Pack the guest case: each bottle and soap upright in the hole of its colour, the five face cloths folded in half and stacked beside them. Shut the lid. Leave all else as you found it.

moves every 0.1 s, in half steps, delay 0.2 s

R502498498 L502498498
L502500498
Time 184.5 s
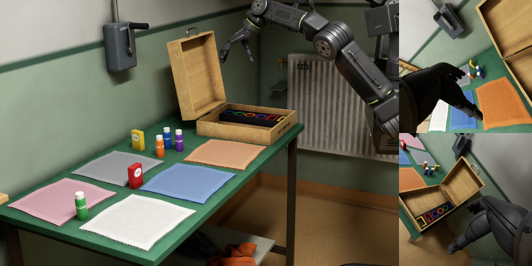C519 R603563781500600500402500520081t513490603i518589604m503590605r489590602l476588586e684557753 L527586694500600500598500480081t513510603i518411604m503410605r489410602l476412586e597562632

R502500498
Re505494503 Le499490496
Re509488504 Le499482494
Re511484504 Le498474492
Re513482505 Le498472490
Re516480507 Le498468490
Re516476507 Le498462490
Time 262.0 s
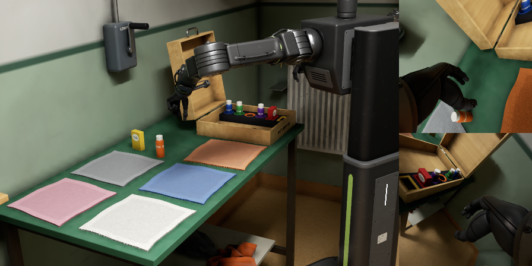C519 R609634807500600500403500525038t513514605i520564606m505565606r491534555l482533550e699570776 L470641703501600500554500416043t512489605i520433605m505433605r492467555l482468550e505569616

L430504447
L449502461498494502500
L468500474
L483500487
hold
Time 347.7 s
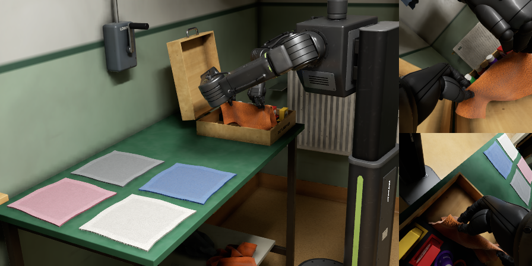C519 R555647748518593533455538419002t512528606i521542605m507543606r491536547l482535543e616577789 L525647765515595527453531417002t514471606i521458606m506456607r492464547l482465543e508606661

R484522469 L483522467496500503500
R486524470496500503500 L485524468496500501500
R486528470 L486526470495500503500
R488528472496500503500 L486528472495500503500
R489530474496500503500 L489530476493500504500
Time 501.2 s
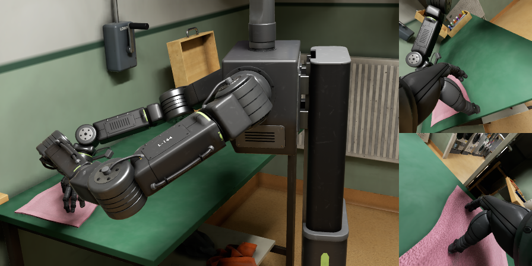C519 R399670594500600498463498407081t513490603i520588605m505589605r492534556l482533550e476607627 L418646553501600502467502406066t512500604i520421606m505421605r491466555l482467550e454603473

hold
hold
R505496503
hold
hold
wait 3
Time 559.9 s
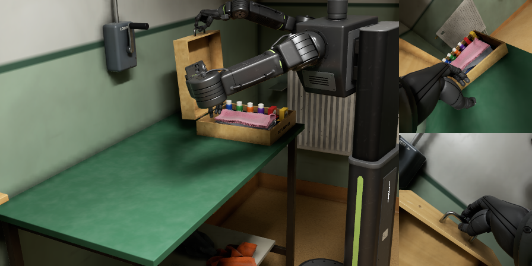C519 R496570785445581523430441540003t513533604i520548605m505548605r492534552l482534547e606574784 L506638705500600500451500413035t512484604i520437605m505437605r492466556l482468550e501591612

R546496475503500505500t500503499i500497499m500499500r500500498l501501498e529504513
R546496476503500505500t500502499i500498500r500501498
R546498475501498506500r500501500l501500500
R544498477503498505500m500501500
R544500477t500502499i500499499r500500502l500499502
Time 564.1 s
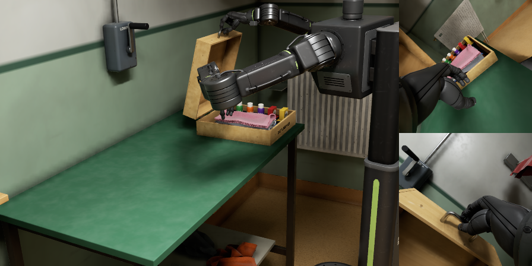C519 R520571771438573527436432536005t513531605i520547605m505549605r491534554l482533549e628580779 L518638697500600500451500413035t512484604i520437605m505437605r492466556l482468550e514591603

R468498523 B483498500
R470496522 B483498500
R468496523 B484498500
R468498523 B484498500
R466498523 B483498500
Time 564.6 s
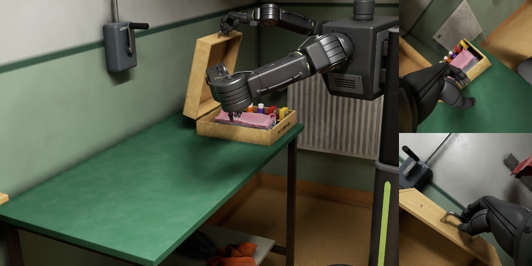C519 R520570771438573527436432536005t512530605i520547605m505549605r491534554l482533549e631578773 L526638691500600500451500413035t512484604i520437605m505437605r492466556l482468550e521591598

R468498523 B483498500
R470498522 B484498500
R470498522 B484498500
R468498523i500499500 B484498500
R472498522 B485498500
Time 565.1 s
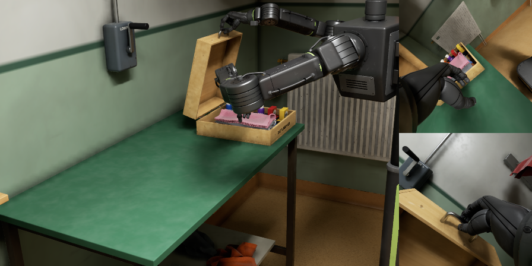C519 R520571771438573527436432536005t512530605i520547605m505549605r491534554l482533549e633578765 L534638686500600500451500413035t512484604i520437605m505437605r492466556l482468550e529591593

R473498520e473488487 B486499500
R473498520e475490487 B487499500
R475498517e475488487 B487498500
R477498517 B488498500
R481496516 B489499500
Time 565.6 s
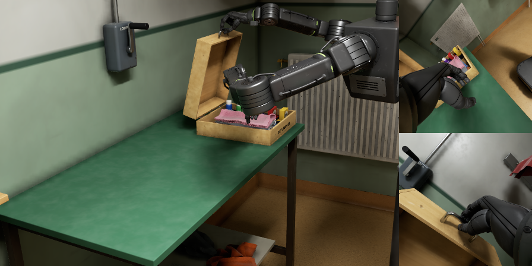C519 R520571771438573527436432536005t512530605i520547605m505549605r491534554l482533549e635576758 L540638682500600500451500413035t512484604i520437605m505437605r492466556l482468550e535591589

R482498514 B490499500
R482498512 B491499500
R486498511 B493499500
R488498511 B494499500
R492498510 B495499500
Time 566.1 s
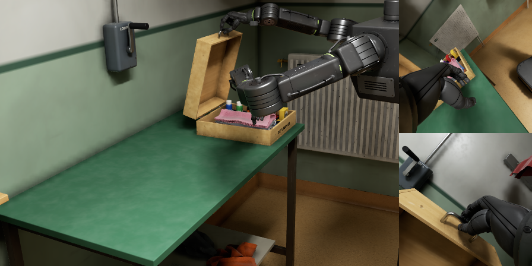C519 R520571771438573527436432536005t512530605i520547605m505549605r491534554l482533549e635574753 L544638679500600500451500413035t512484604i520437605m505437605r492466556l482468550e539591586

R493498505 B496500500
R497498505 B497500500
hold
hold
hold
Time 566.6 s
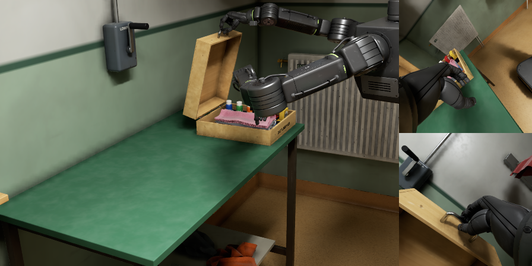C519 R519571772438573527436432536005t512530605i520547605m505549605r491534554l482533549e635573751 L546638678500600500451500413035t512484604i520437605m505437605r492466556l482468550e541591585

hold
hold
R507498496500500502500
R509498496
R517502493503500504500
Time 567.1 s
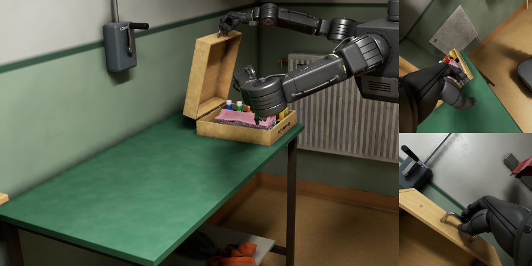C519 R519571772438573527436432536005t512530605i520547605m505549605r491534554l482533549e635574751 L546638678500600500451500413035t512484604i520437605m505437605r492466556l482468550e541591585

R526504487503500504500
R539508480503500505500
R548510474504500507500
R554514473504500507500
R556516473504500507500
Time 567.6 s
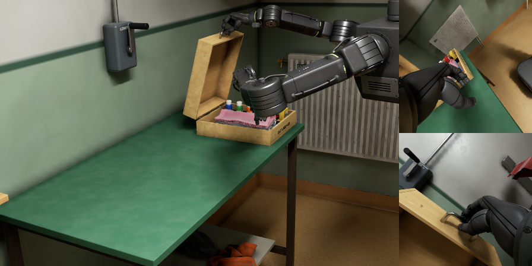C519 R523572769436571529438430535005t513531605i520547605m505549605r491534554l482533549e640578754 L546638678500600500451500413035t512484604i520437605m505437605r492466556l482468550e541591585

R553518471504498507500
R553520471504498507500
R551522471503500505500e544528514
R551524471503500505500
R551524471503500505500
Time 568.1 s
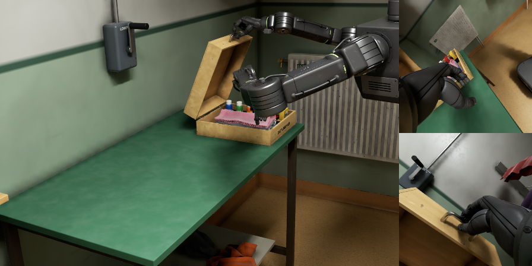C519 R535576763431566530442425533005t513531605i520547605m505549605r491534554l482533549e650586757 L546638678500600500451500413035t512484604i520437605m505437605r492466556l482468550e541591585

R551526471504500507500
R550528474504500507500
R548528474505500507500
R548530474505500507500
R548532474504500507500
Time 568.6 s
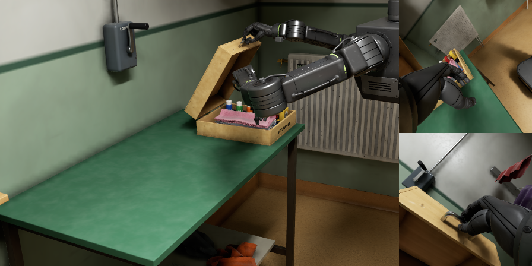C519 R544581758428562532446422531005t513530605i520547605m505549605r491534554l482533549e658593759 L546638678500600500451500413035t512484604i520437605m505437605r492466556l482468550e541591585

R546534475504500507500
R546534475503500505500e540528498
R544536475503500505500e538526496
R544536475503500505500
R542538477503498505500
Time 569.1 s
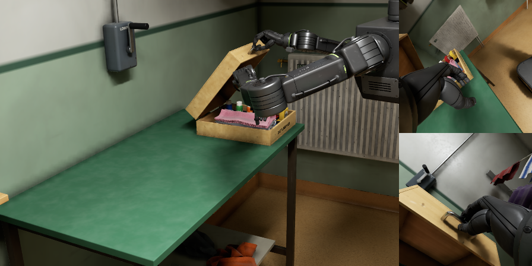C519 R553588753426558534450419529005t513530605i520547605m505549605r491534554l482533549e667600758 L546638678500600500451500413035t512484604i520437605m505437605r492466556l482468550e541591585

R538536478503498505500
R529526484
hold
hold
hold
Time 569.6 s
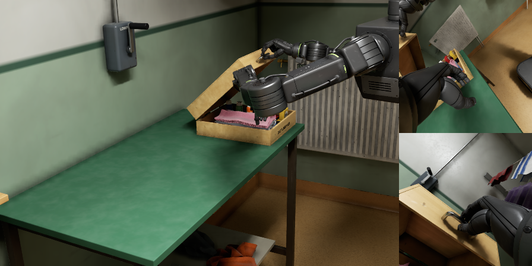C519 R560595749424555535452416527006t513530605i520547605m505549605r491534554l482533549e674605757 L546638678500600500451500413035t512484604i520437605m505437605r492466556l482468550e541591585

hold
R515512493500500502500
R525526485503500505500
R535540481503500505500
R537544480503500505500
R537546480503500505500e534526485
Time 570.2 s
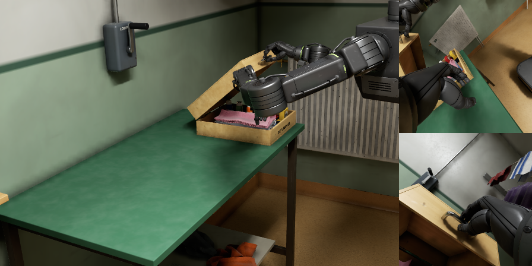C519 R562598748423553535454415526006t513530605i520547605m505549605r491534554l482533549e677608755 L546638678500600500451500413035t512484604i520437605m505437605r492466556l482468550e541591585

R535546481503500505500e534524485
R533548481504500507500e531526484
R533548481504500507500e531526482
R531550482504500507500
R531550482503500505500
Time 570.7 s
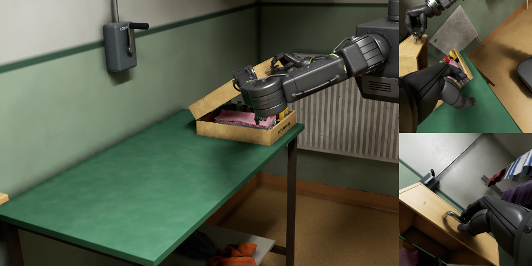C519 R570608744420548536458413524006t513530605i520546605m505549605r491534554l482533549e684613752 L546638678500600500451500413035t512484604i520437605m505437605r492466556l482468550e541591585

R529552484503500505500
R527552484503500505500
R527552484503500505500
R525554485503500505500t500501499i500502500r500500501l501500501
R524554487503500505500e516516480
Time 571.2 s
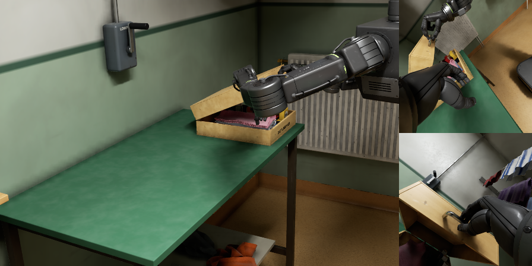C519 R575618741419544537461411522006t513529605i520546605m505549605r491534554l482533549e690618747 L546638678500600500451500413035t512484604i520437605m505437605r492466556l482468550e541591585

R522554487504500507500t500502499e513516483
R520556488505500507500e511516484
R520556488503500505500t500504499r500499500
R518554490503500505500
R516552491503500505500t500505499
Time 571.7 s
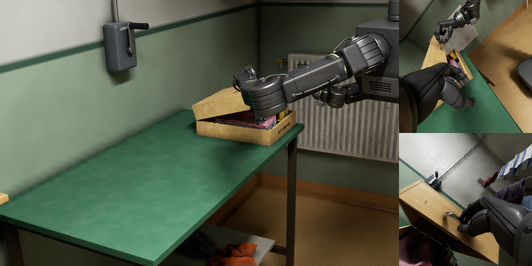C519 R579631738417539539466408519008t512528605i520548605m505549605r491534555l482533550e693622744 L546638678500600500451500413035t512484604i520437605m505437605r492466556l482468550e541591585

R515546493
R511540494503500504500
R509532494t500504499
R507526495501500504500
R507518496
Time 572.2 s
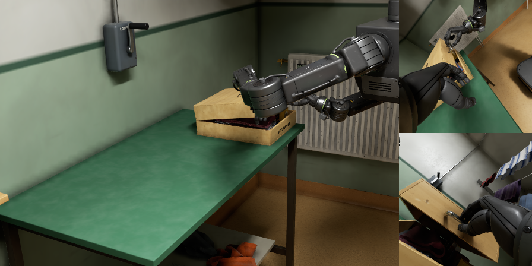C519 R581640737415536539468407518006t512530605i520548605m505549605r491534555l482533550e694625740 L546638678500600500451500413035t512484604i520437605m505437605r492466556l482468550e541591585

R505512497
Rt501504499
hold
hold
R502498500
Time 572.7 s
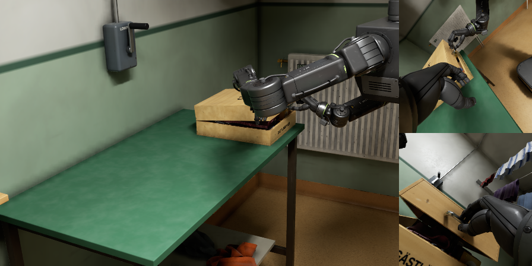C519 R582643737415535539470406518006t513530605i520548605m505549605r491534555l482533550e694626739 L546638678500600500451500413035t512484604i520437605m505437605r492466556l482468550e541591585

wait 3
R504502499
R504506499
R504510497502500502500
R504512497
R505512497
R505512497500500502500
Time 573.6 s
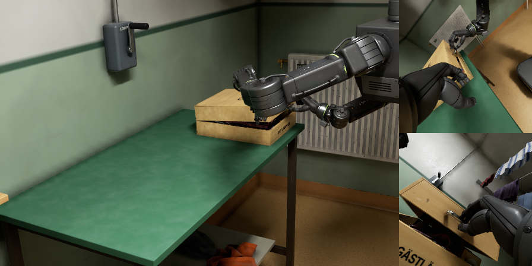C519 R582645736415534540470406517005t513531605i520548605m505549605r491534555l482533550e694627739 L546638678500600500451500413035t512484604i520437605m505437605r492466556l482468550e541591585

R504514497
R504514497500500502500
R504512497t501503498
R504512499
R504514499502500502500
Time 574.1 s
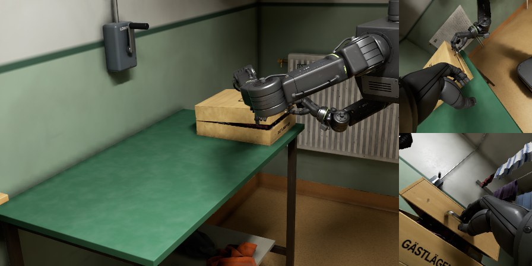C519 R583648736414533540471406516005t513531604i520548605m505549605r491534555l482533550e693628738 L546638678500600500451500413035t512484604i520437605m505437605r492466556l482468550e541591585

R505514497t500503499
R505512497
R504512497t500503500
R504510497500500502500t500503500
R504510499
